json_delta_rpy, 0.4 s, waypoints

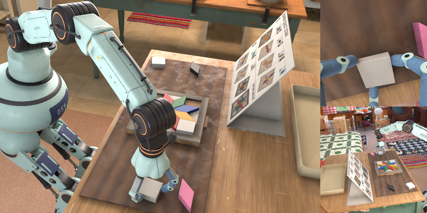R 502 -386 24, -4 4 -100, 62 -78 -6, 63, tips 0 -39 140, 34 20 141, -34 20 141. Base. Camera 639 -948 750, -16 77 -62, 97 23 4

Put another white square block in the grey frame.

{"arm": {"position": {"x": 0.5, "y": 2.0, "z": 18.1}, "rotation": {"roll": 0.0, "pitch": 0.0, "yaw": 0.5}, "grip": 0.33, "thumb": {"thumb_x": 0.0, "thumb_y": 2.3, "thumb_z": 0.5}, "index": {"index_x": -5.1, "index_y": -3.2, "index_z": -0.5}, "middle": {"middle_x": 4.1, "middle_y": -2.7, "middle_z": 0.3}}, "base": {"forward": -0.1, "left": 0.0, "turn_left": 0.0}}
